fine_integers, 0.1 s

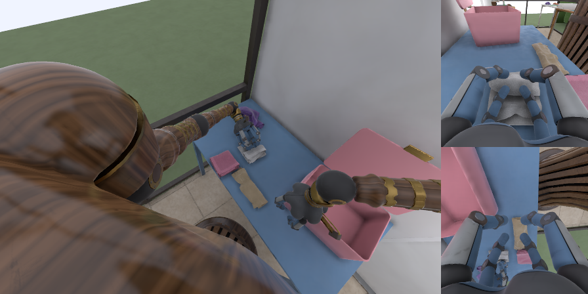R 354 -121 1019, 0 0 -100, -29 96 0, 44, tips 0 -32 179, 32 0 179, 0 32 178, -32 0 179. L 638 179 856, -44 -84 -31, -73 13 67, 40, tips 0 30 179, 29 0 179, 0 -30 179, -30 0 179. Base. Head 35 58. Camera 94 40 1684, 43 30 -85, 57 -82 0
35362,-12103,101886,4647,-31022,16,4426,0,-3220,17872,3193,-7,17901,18,3166,17845,-3209,-13,17895,63750,17932,85605,15242,-11160,2072,4039,0,3006,17891,2944,-30,17912,31,-2993,17853,-2963,23,17888,0,0,0,6125,10118

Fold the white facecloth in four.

35371,-12100,101882,4647,-31021,7,4422,0,-3312,17836,3248,-59,17880,18,3156,17849,-3274,34,17902,63835,18054,85661,15245,-11164,2066,4073,0,2999,17920,3052,-46,17926,43,-3020,17840,-2984,24,17881,18,0,-2,6107,10119
